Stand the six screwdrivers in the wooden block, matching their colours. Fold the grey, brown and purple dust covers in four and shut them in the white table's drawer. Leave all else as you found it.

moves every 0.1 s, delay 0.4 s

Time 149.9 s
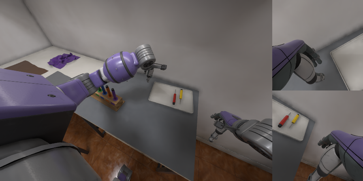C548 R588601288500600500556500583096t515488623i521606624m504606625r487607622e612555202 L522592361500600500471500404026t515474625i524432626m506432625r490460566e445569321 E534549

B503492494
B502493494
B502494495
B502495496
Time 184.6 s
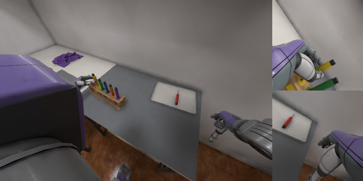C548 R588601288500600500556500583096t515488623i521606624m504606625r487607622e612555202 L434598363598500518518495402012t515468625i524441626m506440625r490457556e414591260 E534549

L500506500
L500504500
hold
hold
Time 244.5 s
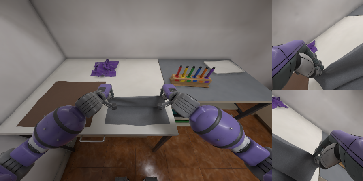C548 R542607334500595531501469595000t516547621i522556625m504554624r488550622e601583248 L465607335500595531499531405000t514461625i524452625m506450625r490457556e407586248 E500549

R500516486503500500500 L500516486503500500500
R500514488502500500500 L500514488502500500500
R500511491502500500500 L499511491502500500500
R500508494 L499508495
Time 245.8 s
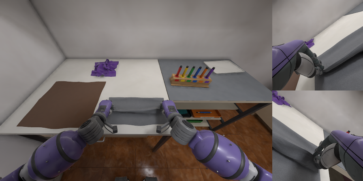C548 R542621323500592539501461592000t516547621i522556625m504554624r488550622e602585235 L464621323500592539499539408000t514461625i524452625m506450625r490457556e405588234 E500549

R501475517496500500500 L500476517496500500500
R500474518496500500500 L501474518496500500500
R500476519496500500500e498492527 L501475519496500500500e503493529
R501478521496500500500 L500478521496500500500
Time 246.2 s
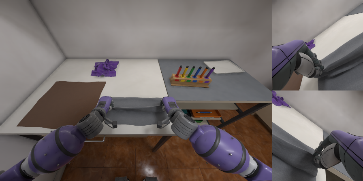C548 R542614327500593536501464593000t516547621i522556625m504554624r488550622e603584241 L464615328500593536499536407000t514461625i524452625m506450625r490457556e405587240 E500549

R501480524496500500500 L500481524496500500500
R501484526496500500500 L500484527496500499500
R501487528496500500500 L500487528496500500500
R501489529496500500500 L500489529496500500500
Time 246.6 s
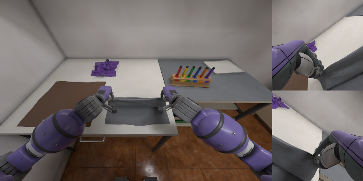C548 R542604335501595530501470595000t516547621i522556625m504554624r488550622e601581252 L465604336500595531499531405000t514461625i524452625m506450625r490457556e407585252 E500549

R500492530496500500500 L500493530496500500500
R500496531496500500500 L500496531496500500500
R500502530496500500500 L500501530496500500500
R501507529496500501500 L500507529496500500500
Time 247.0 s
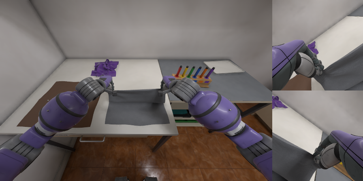C548 R543598347501597524501476597000t516547621i522557625m504554624r488550622e597579264 L465598348500597524499524403000t514461625i524452625m506450625r490457556e412582264 E500549

R501511528496500501500i497472486 L500512528496500500500
R501514527496501500500 L500514527496500500500e512493517
R500516527496500500500 L500516527496500500500
R500517526496500500500e486493516 L500517526496500500500
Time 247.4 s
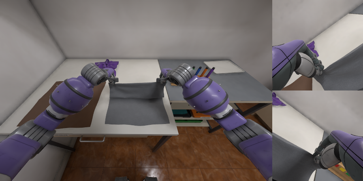C548 R543599360500599517500483599000t516547621i522557625m504554624r488550622e591577273 L465599361500599517499517401000t514461625i524452625m506450625r490457556e418579274 E500549

R500519525496500500500 L500518525496500500500
R501520524497500500500 L500520524496500500500
R501522522497500500500 L500522523497500500500
R501522520497500500500 L500522521497500500500
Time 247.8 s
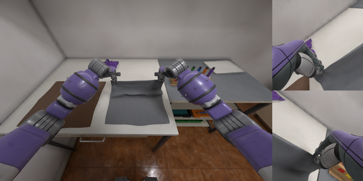C548 R543605372500599510501490599000t516547621i521556626m504554624r488550622e584574281 L465605373500599510499510401000t514461625i524452625m506450625r490457556e424576281 E500549

R500521518497500500500 L500521518497500500500
R500519516497500500500 L500519516498500500500
R500515513 L500516513498500500500
R500511509499500500500 L500511509
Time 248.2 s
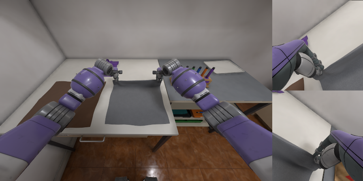C548 R543615382500600504501496600000t516547621i521556626m504554624r488550622e575572287 L465615382500600504499504400000t514460625i524452625m506450625r490457556e433573288 E500549

R500507505 L500506505
R501502503 L499503502
hold
hold
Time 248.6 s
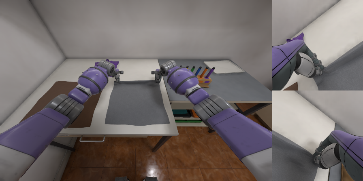C548 R543622387500600500500500600000t516547621i521557626m504554624r488550622e568569292 L465622388501600501499501400000t514460625i524452625m506450625r490457556e440569292 E500549

L500500500
Rt505529482i498476488m501491495r500502500 Lt507457475i494517491m498519488r500500501
Rt502508495i499492495m500502499r499510501 Lt504480490i499498499m499502495r500501504
Rt500482503i500511500m500515501r499522501 Lt501510499i501480502m500483500r500501505
Rt499472504i500517500m500519501r500517500 Lt501521500i500479500m500479500r500503507
Rt500468504i499518500m500518501r501509499 Lt500526501i500477499m501477501r500502507
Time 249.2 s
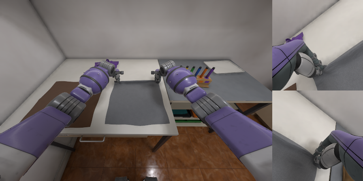C548 R543622388500600501500499600000t516547621i521557626m504554624r488550622e567568292 L465622389501600501499501400000t514461625i524452625m506450626r490457556e441569293 E500549

Rt500483501i500510500m500509500r501507499 Lt500516500i499488499m500488500r500501505
Rt500495500i500503500m500502500 Lt500505500i499495500m500496500
Rt500501500i500499500 Lm500501500
Lt500499500i500501500
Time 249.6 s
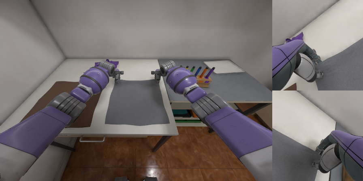C548 R543622388500600501501499600034t515524625i521572626m504572625r487569622e567569292 L465622389500600501499501400031t515476625i524431625m506429625r490460564e441569293 E500549

hold
hold
hold
R500492500 L500492500
R499484498 L500483499
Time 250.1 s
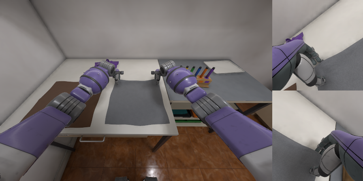C548 R543622388500600501501499600041t515519625i521574625m504574625r488575622e567569292 L465622389500600501499501400040t515481624i523426625m506425625r490460566e441569293 E500549

R499480492 L499479491
R499483483 L498482482499500500500
R498489476 L497489475
R497496471499501500500 L496497470
R497501469 L496502468499500501500e477513480
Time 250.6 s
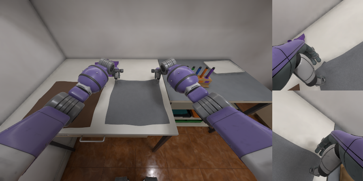C548 R543617386500600501500499600041t515519625i521574625m504574625r488575622e570569291 L465616387500600501499501400040t515481624i523426625m506426625r490460566e438569292 E500549

R496501469 L496501468
R496502469e517508483 L497501469
R497504470 L496503470
R498510473 L497510471
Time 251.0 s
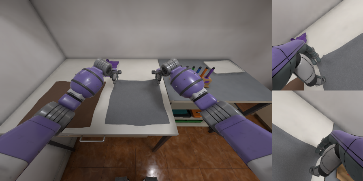C548 R542614374500600500501500600041t515519625i521574625m504574625r488575622e578574284 L463614375500600501499501400040t515481624i523426625m506426625r490460566e428575284 E500549

R498517478 L498517476
R499520484 L499520483499500500500
R500520489 L500520489
R500516493 L500517493
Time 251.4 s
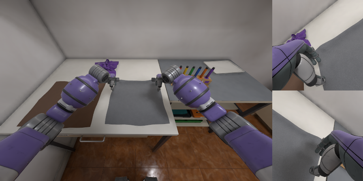C548 R540616362500600500501500600041t515519625i521574625m504574625r488575622e584578276 L462616362499600500499500400040t515481624i523426625m506426625r490460566e420580275 E500549

R500511495 L499512495
R500506497
R499503499 L500502499
hold
